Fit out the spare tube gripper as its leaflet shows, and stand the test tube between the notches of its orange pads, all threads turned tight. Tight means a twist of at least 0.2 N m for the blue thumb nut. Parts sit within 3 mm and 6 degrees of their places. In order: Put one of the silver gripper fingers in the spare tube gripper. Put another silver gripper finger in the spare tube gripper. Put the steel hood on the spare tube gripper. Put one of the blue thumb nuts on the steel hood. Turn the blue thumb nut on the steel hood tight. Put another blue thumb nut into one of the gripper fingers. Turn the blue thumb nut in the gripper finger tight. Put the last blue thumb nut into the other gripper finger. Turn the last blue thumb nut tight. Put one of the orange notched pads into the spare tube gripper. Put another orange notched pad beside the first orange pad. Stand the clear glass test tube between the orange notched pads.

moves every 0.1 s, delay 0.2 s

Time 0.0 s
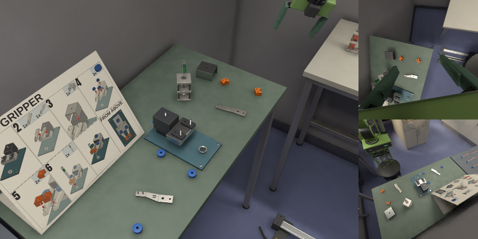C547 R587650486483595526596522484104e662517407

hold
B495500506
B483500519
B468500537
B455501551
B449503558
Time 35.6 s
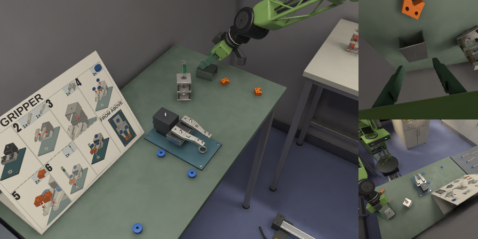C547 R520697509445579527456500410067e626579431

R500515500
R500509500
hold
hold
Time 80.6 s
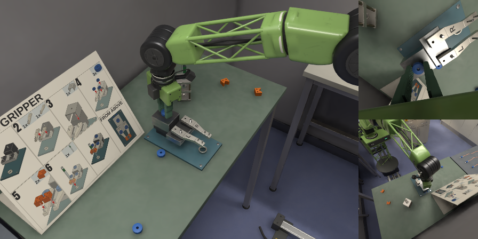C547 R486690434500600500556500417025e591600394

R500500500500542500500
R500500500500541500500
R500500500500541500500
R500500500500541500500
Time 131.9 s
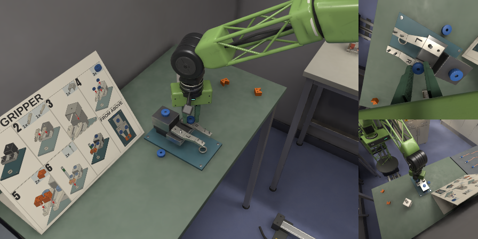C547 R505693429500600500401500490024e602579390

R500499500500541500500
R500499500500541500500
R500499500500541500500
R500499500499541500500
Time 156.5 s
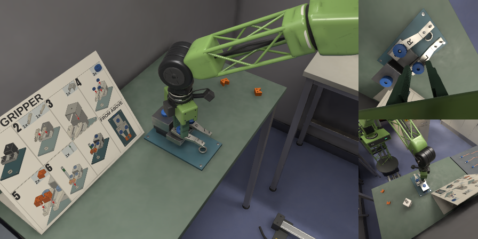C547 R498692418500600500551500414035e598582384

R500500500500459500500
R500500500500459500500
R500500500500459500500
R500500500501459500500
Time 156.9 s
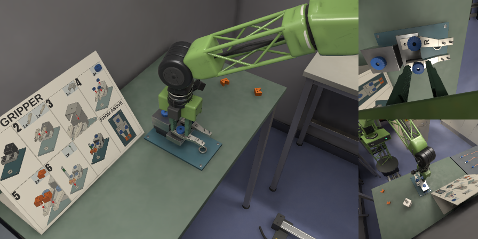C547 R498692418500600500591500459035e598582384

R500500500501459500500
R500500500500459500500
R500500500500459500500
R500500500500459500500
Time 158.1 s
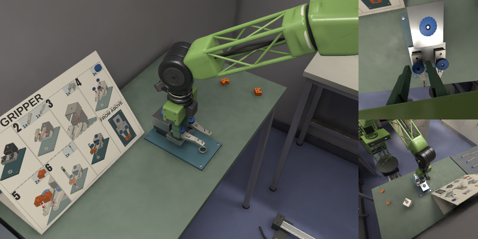C547 R498692418500600500549500587035e598582384

hold
R499500500
hold
hold
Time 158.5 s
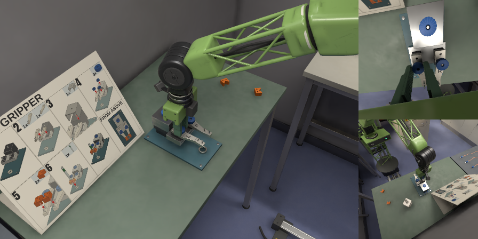C547 R498692418500600500549500587025e598582384

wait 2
R499500500500509500500
R499500500500518500500
R499500500500529500500
R499500500500537500500
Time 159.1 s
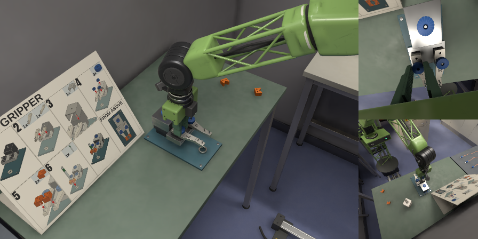C547 R498692418500600500556500583025e598582384

R499500500500541500500
R499500500500541500500
R499500500500542500500
R500500500500542500500
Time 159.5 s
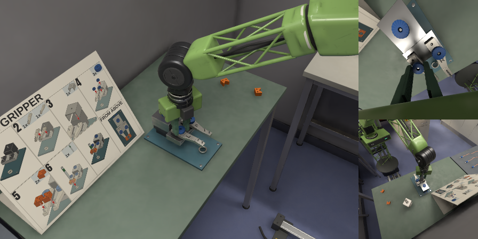C547 R498692418500600500587500550025e598582384

R500500500500542500500
R500500500500542500500
R500500500500542500500
R500500500500541500500
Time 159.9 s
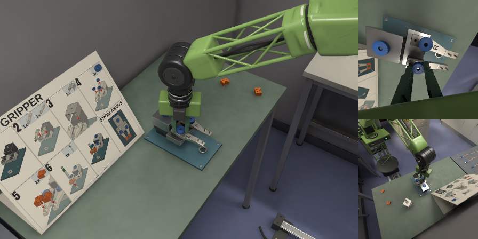C547 R498692418500600500599500483025e598582384

R500500500500541500500
R500500500500541500500
R500500500500541500500
R500500500500541500500
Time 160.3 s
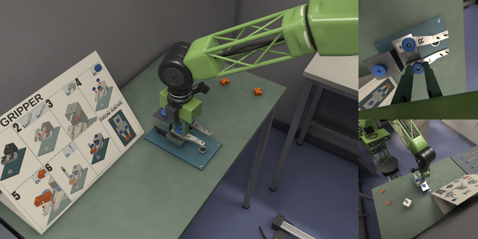C547 R497692418500600500576500435025e598582384

R500500500500541500500
R500500500500541500500
R500500500500541500500
R500500500500541500500
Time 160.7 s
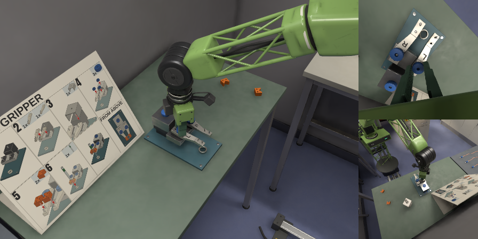C547 R497692418500600500525500403025e598582384

R500500500500541500500
R500500500500541500500
R500500500500541500500
R500500500500541500500
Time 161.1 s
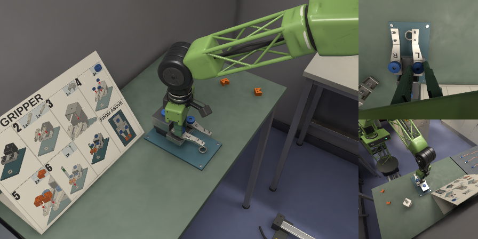C547 R497692418500600500459500409025e598582384

R500500500500541500500
R500500500500542500500
R500500500500542500500
R500500500500541500500
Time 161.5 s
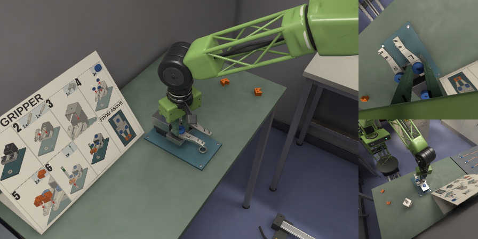C547 R497692418500600500418500442025e598582384

R500500500500541500500
R500500500500541500500
R500500499500541500500
R500500499500541500500
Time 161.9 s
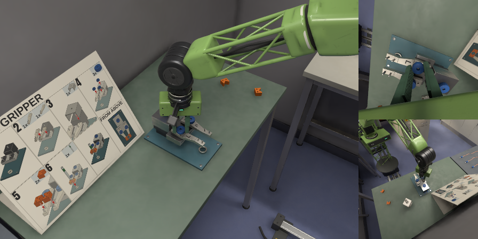C547 R498692418500600500400500500025e598582384

R500500500500541500500
R500500500500541500500
R499500500500541500500
R499500500500541500500
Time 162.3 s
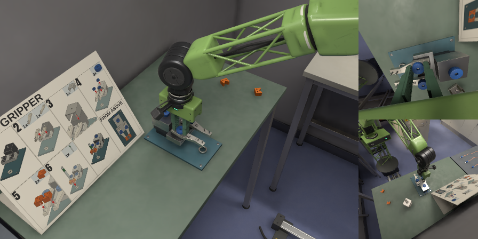C547 R498692418500600500418500557025e598582384

R499500500500541500500
R499500500500541500500
R499500500500541500500
R499500500500536500510
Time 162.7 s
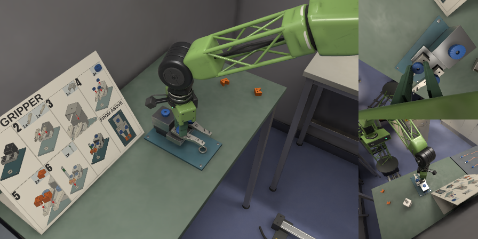C547 R498692418500600500472500596025e598582384

R499499500500521500500
R499499500500507500500
hold
hold
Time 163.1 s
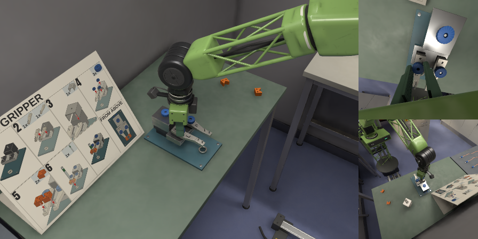C547 R498692418500600500513500599025e598582384

hold
R500501500500498500500
R500501500500490500500
R500501500500481500500
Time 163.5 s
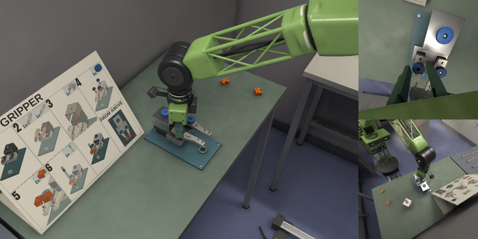C547 R497692418500600500513500599035e597582384

R501500500500470500500
R500500500500462500500
R500499500500459500500
R500500500500459500500
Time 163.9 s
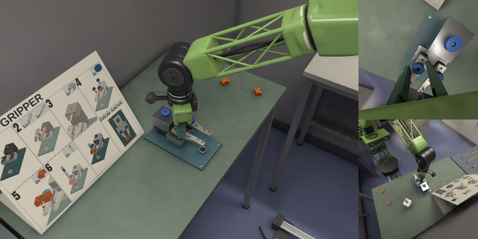C547 R498692418500600500479500598035e597582384

R500500500500459500500
R500500500500459500500
R500500500500459500500
R500500500500459500500
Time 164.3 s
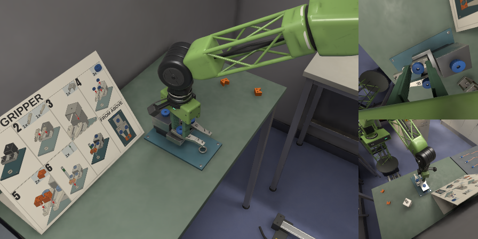C547 R497692418500600500433500574035e598582384

R500500500500459500500
R500500500500459500500
R500500500500459500500
R500500500500459500500
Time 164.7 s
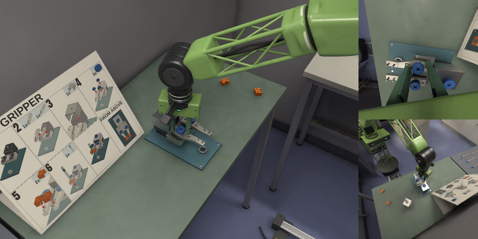C547 R497692418500600500401500515035e598582384

R500500500500459500500
R500499500500459500500
R500500500500459500500
R500500500500459500500
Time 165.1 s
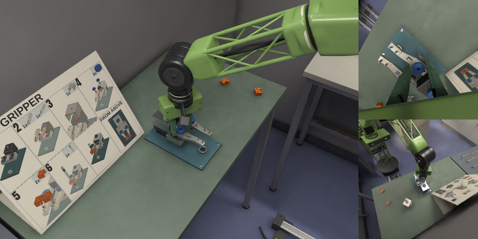C547 R498692418500600500410500455035e598582384

R500500500500459500500
R500500500500459500500
R500500500500459500500
R500500500500459500500
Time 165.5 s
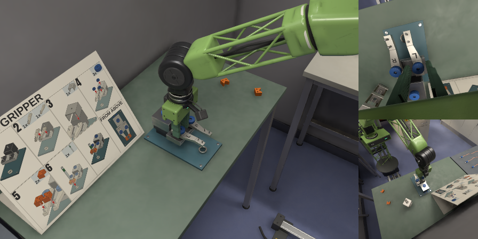C547 R497692418500600500452500412035e598582384

R500500500500459500500
R500500500500459500500
R500500500500459500500
R500500500500459500500
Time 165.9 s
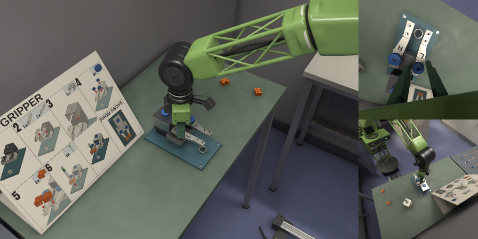C547 R498692418500600500511500401035e598582384

R500500500501459500500
R500500500501459500500
R500500500500459500500
R500500500500459500500
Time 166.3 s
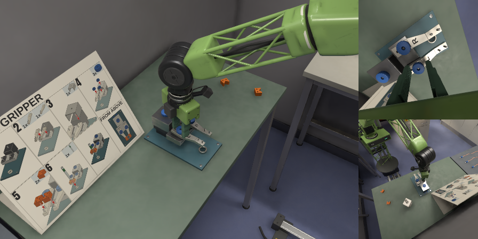C547 R498692418500600500560500420035e598582384

R500500500500459500500
R500500500500459500500
R500500500500459500500
R500500500500459500500
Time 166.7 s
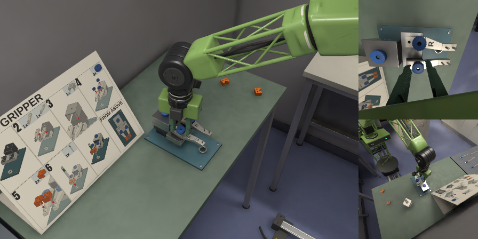C547 R497692418500600500597500476035e598582384

R500500500500459500500
R500501500500459500500
R500500500500459500500
R500499500500459500500
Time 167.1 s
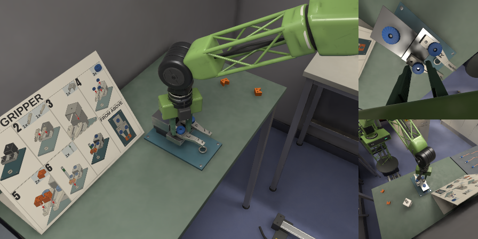C547 R498692418500600500596500528035e598582384

R500500500500459500500
R500500500500466500500
R500500500500482500500
hold
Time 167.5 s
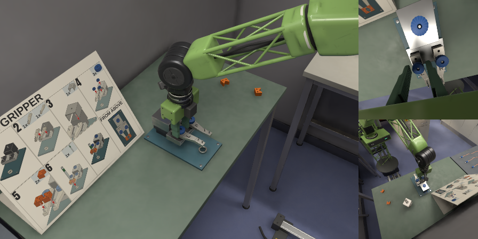C547 R498692418500600500557500582035e598582384

hold
R500500500500501500465
hold
hold
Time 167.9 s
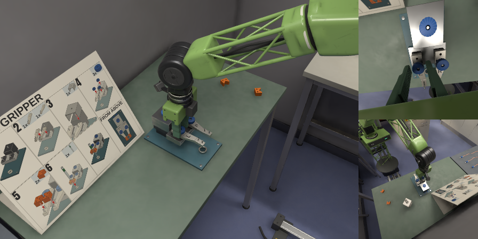C547 R498692418500600500549500587035e598582384

hold
hold
hold
hold
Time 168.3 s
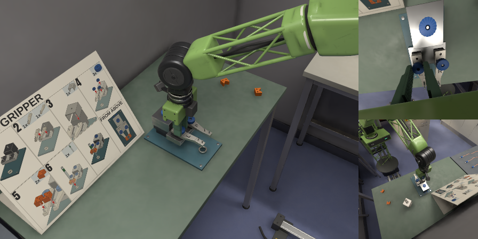C547 R498692418500600500550500587024e598582384

hold
R500500500500508500500
R500500500500517500500
R500501500500528500500
R500501500500537500500
R500500500500541500500
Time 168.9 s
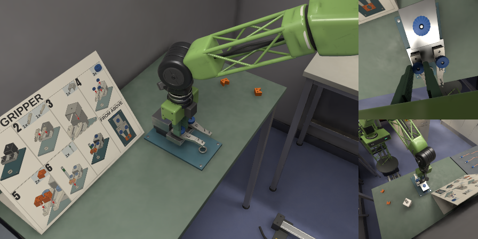C547 R498692418500600500560500580024e598582384

R500500500500541500500
R500500500500541500500
R500500500500541500500
R500500500500541500500
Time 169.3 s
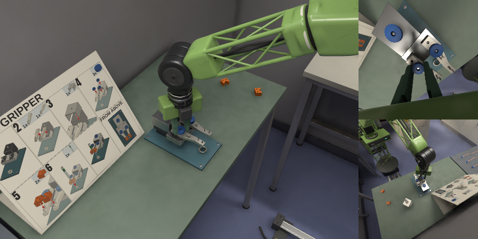C547 R498692418500600500596500528024e598582384

R500500500500541500500
R500500500500541500500
R500500500500541500500
R500500500500541500500
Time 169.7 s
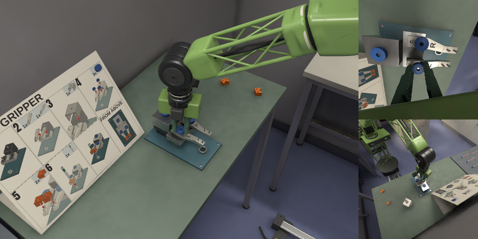C547 R498692418500600500595500468024e598582384

R500500500500541500500
R500500500500541500500
R500500500500541500500
R500500500500541500500
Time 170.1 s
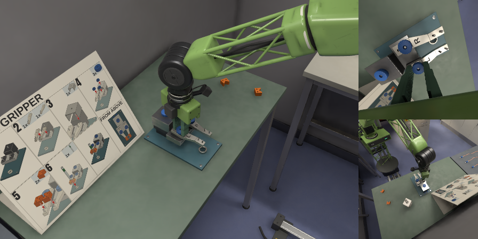C547 R498692418500600500566500425024e598582384

R500500500500541500500
R500500500500542500500
R500500500500542500500
R500500500500541500500
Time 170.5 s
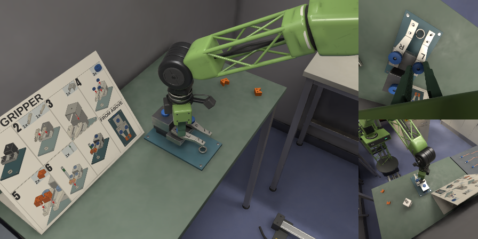C547 R498692418500600500511500401024e598582384

R500500500500541500500
R500500500500541500500
R500500500500541500500
R500500500500541500500
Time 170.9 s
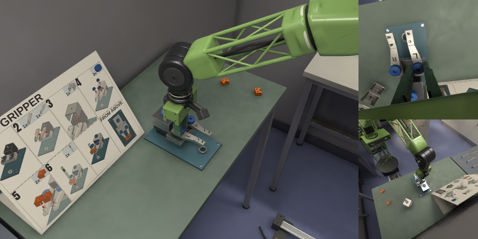C547 R498692418500600500445500416024e598582384

R500500500500541500500
R500500500500541500500
R500500500500541500500
R500500500500541500500
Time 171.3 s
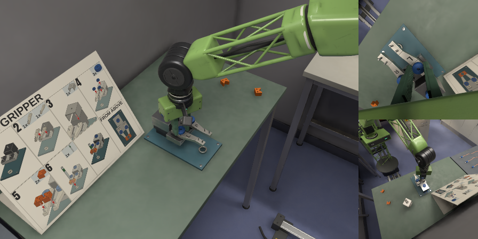C547 R498692418500600500407500463024e598582384

R500500500500541500500
R500500500500541500500
R500500500500541500500
R500500500500541500500
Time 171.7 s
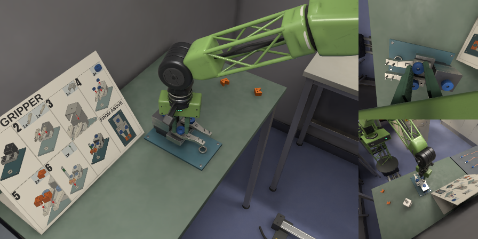C547 R498692418500600500401500515024e598582384

R500500500500542500500
R500500500500542500500
R500500500500541500500
R500500500500541500500
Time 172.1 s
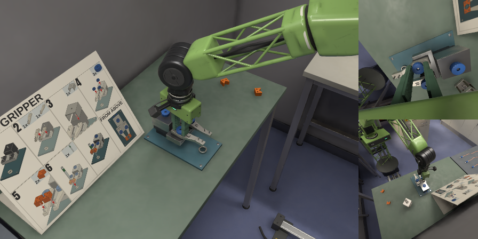C547 R498693418500600500433500574024e598582384

R500500500500541500500
R500500500500541500500
R500500500500536500510
R500500500500521500500
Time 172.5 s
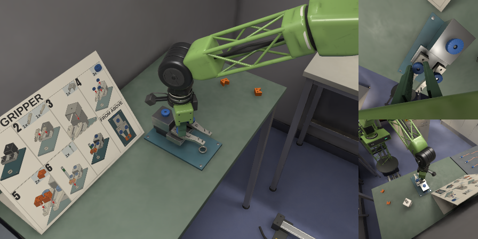C547 R498693418500600500480500598024e598582384

hold
hold
R500500500500497500500
R500500500500490500500
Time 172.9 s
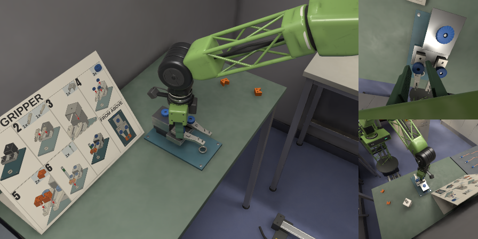C547 R498693418500600500514500599034e598582384

R500500500500481500500
R500500500500470500500
R500500500500462500500
R500500500500459500500
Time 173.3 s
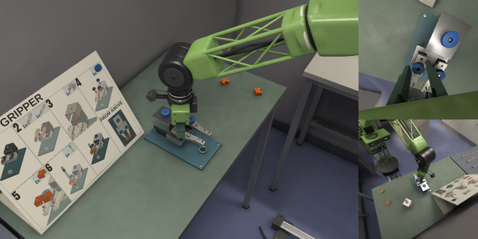C547 R498693418500600500499500600034e598582384

R500500500500459500500
R500500500500459500500
R500500500500459500500
R500500500500459500500
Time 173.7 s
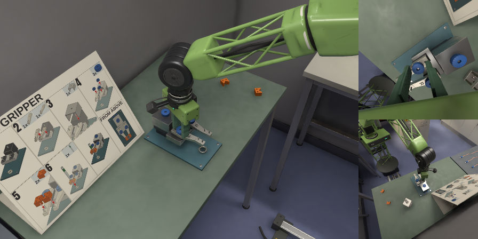C547 R498693418500600500444500583034e598582384

R500500500500459500500
R500500500500459500500
R500500500500459500500
R500500500500459500500
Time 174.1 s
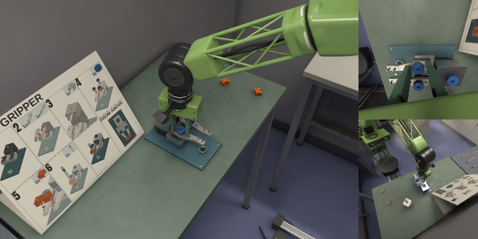C547 R498693418500600500404500529034e598582384

R500500500500459500500
R500500500500459500500
R500500500500459500500
R500500500500459500500
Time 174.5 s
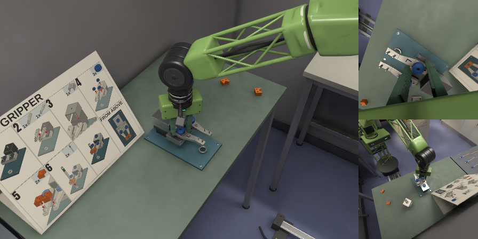C547 R498693418500600500405500469034e598582384

R500500500500459500500
R500500500500459500500
R500500500500459500500
R500500500500459500500
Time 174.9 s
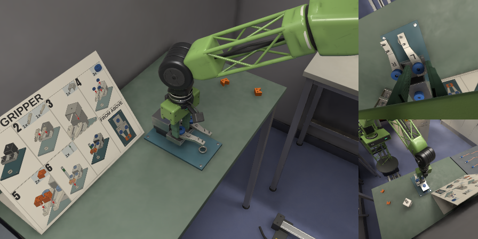C547 R498693418500600500439500420034e598582384

R500500500500459500500
R500500500500459500500
R500500500500459500500
R500500500501459500500
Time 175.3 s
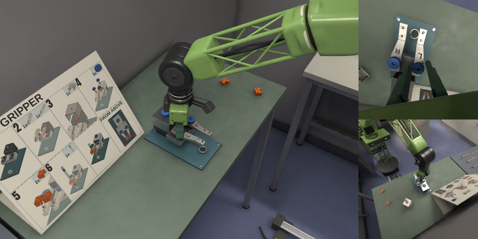C547 R498693418500600500496500400034e598582384

R500500500501459500500
R500500500500459500500
R500500500500459500500
R500500500500459500500
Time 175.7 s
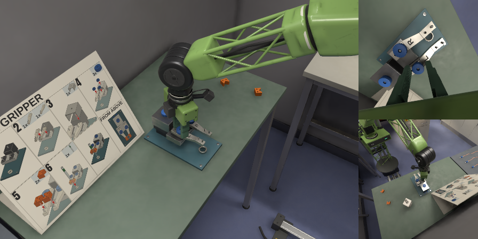C547 R498693418500600500554500416034e598582384

R500499500500459500500
R499500500500459500500
R500500500500459500500
R500500500500459500500
